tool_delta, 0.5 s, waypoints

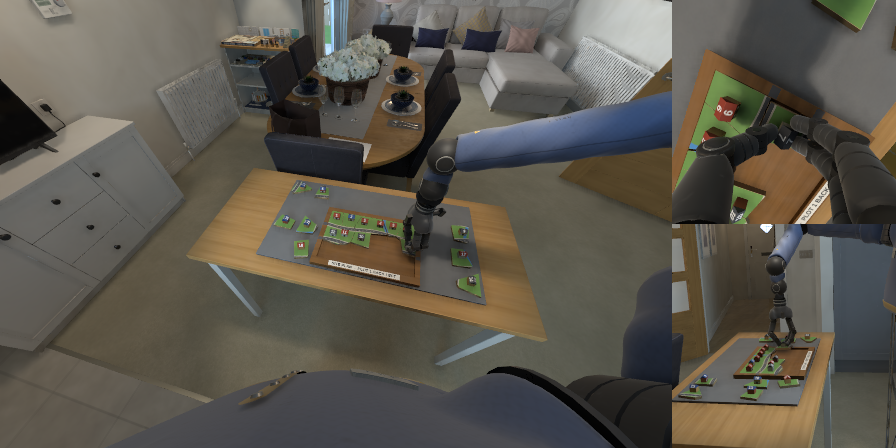R 275 690 480, 0 100 -2, 17 -2 -98, 15, tips 0 -19 177, 15 17 178, -15 20 178. Base. Camera 756, 0 77 64, 100 0 0

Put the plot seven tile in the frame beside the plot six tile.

R501500508500499499485t500503499i500499500m500495499 B500500500
